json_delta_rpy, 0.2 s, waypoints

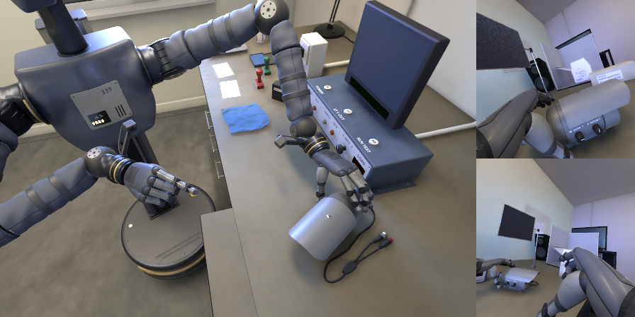R 486 90 162, 51 68 -52, 72 -1 70, 72, tips 15 -12 123, 15 106 124, 6 44 74, -10 40 66, -22 39 59. L 661 393 60, 63 -27 -72, -77 -15 -62, 96, tips 15 12 123, 21 -106 124, 4 -106 126, -13 -107 122, -28 -105 102. Camera 831 40 607, -59 31 -74, 52 85 -6

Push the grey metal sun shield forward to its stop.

{"right": {"position": {"x": -0.7, "y": -0.2, "z": 0.4}, "rotation": {"roll": 0.1, "pitch": 0.0, "yaw": -0.1}, "thumb": {"thumb_x": 0.1, "thumb_y": -0.1, "thumb_z": 0.1}, "index": {"index_x": 0.1, "index_y": 0.0, "index_z": 0.1}, "middle": {"middle_x": 0.0, "middle_y": 0.0, "middle_z": -0.1}, "ring": {"ring_x": 0.0, "ring_y": -0.1, "ring_z": -0.2}, "little": {"little_x": 0.1, "little_y": -0.4, "little_z": -0.4}}, "left": {"position": {"x": -25.5, "y": 7.3, "z": 23.3}, "thumb": {"thumb_x": 0.1, "thumb_y": 0.0, "thumb_z": 0.0}, "index": {"index_x": -0.1, "index_y": -0.2, "index_z": 0.0}, "middle": {"middle_x": 0.1, "middle_y": -0.2, "middle_z": 0.0}, "ring": {"ring_x": 0.1, "ring_y": 0.0, "ring_z": 0.0}, "little": {"little_x": 0.1, "little_y": -1.0, "little_z": 0.1}}}
